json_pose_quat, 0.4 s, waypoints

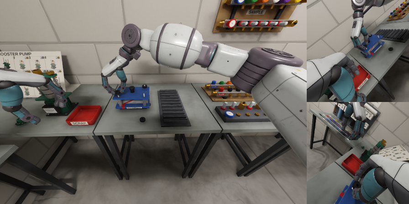R 726 172 959, 4 0 -100, -15 99 0, 21, tips 22 37 154, 34 78 154, 9 77 155. L 533 345 998, 1 0 -100, -95 30 -1, 60, tips 21 -18 153, 30 -98 154, 5 -98 154. Base. Head -1 37. Camera 268 -2 1229, 79 -2 -61, -2 -100 0
{"right": {"position": [0.726, 0.172, 0.959], "rotation": [0.022, -0.076, 0.997, 0.000], "gripper": 0.021, "thumb": [0.022, 0.037, 0.154], "index": [0.034, 0.078, 0.154], "middle": [0.009, 0.077, 0.155]}, "left": {"position": [0.533, 0.345, 0.998], "rotation": [0.001, -0.593, 0.805, -0.003], "gripper": 0.060, "thumb": [0.021, -0.018, 0.153], "index": [0.030, -0.098, 0.154], "middle": [0.005, -0.098, 0.154]}, "base": [0.000, 0.000, 0.000], "head": [-0.025, 0.654]}

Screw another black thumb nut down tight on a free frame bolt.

{"right": {"position": [0.727, 0.172, 0.941], "rotation": [0.022, -0.011, 1.000, 0.002], "gripper": 0.006, "thumb": [0.021, 0.049, 0.150], "index": [0.033, 0.074, 0.153], "middle": [0.009, 0.071, 0.152]}, "left": {"position": [0.533, 0.346, 0.998], "thumb": [0.021, -0.017, 0.153], "index": [0.030, -0.099, 0.154]}, "head": [-0.026, 0.654]}
